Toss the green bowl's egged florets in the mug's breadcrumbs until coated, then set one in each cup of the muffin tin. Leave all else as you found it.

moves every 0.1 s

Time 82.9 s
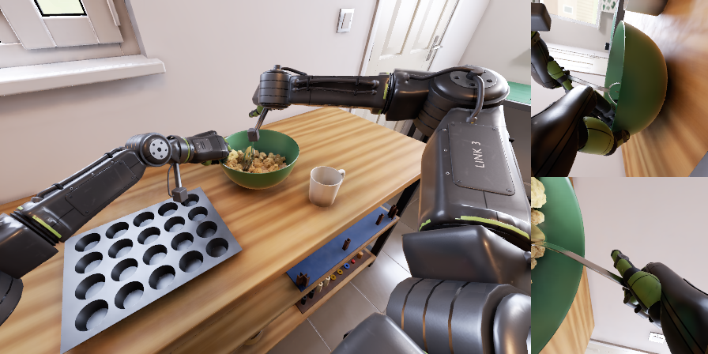C539 R511562410550560563428489568000t564597579i523546560m505544556r488540548l471547555e575529333 L469587380498574567408524470000t515459624i521447626m504445626r487443621l472450610e418560274 E466539

R506498535e492504505
R515498532e500505502
R525499525e509506498
R532499517e517508495
R536499507e523509492
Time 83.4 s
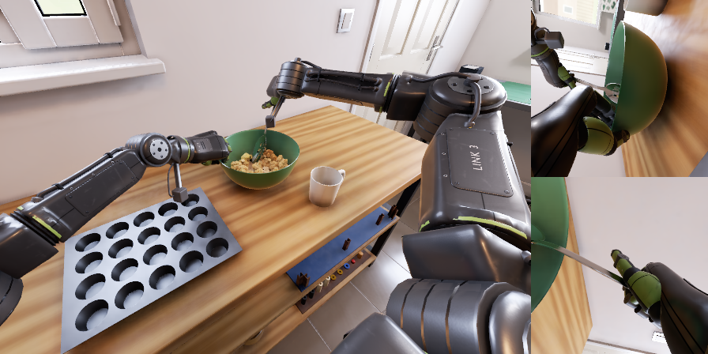C539 R522562425549561563428488568000t564597579i523546559m505544556r488541548l471547555e576532333 L469587380498574567408524470000t515459624i521447626m504445626r487443621l472450610e418560273 E466539

R537499498e528510489
R535500487e531512486
R531500479e531513484
R524500471
R515500466
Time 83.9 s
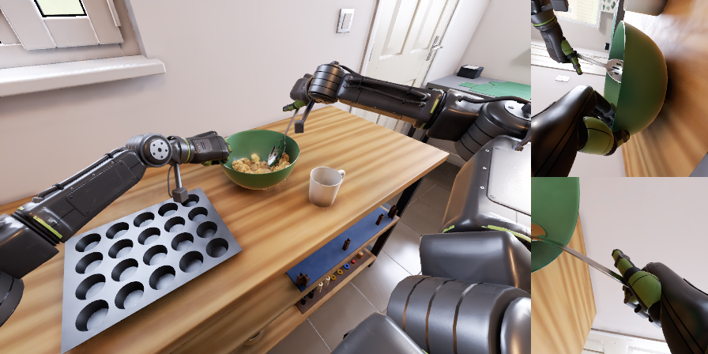C539 R537562416547562563428486568000t563598578i523546559m505544556r488541548l471547555e593539325 L469587380498574567408524470000t515459624i521447626m504445626r487443621l472450610e418560274 E466539

R504501464
R493500463
R482501466
R474500472
R467500481e482483511
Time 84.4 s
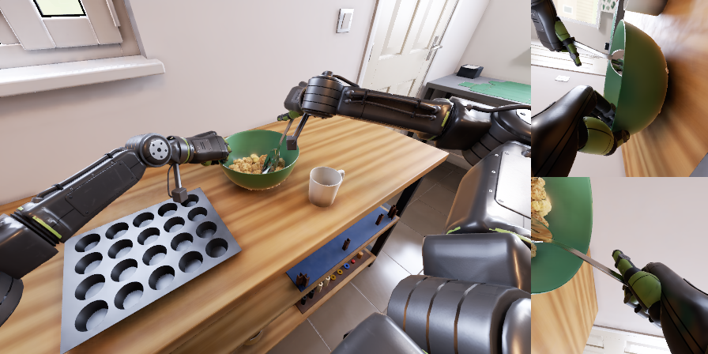C539 R530563399549560563428487568000t563598579i523546560m505544556r488540548l471547555e595540323 L469587380497574567408524470000t515459624i521447626m504445626r487442621l472450610e418560273 E466539

R464499490e475480514
R465497502e471482515
R467498511e469485515
R473498520e472489513
R480498527e475494511
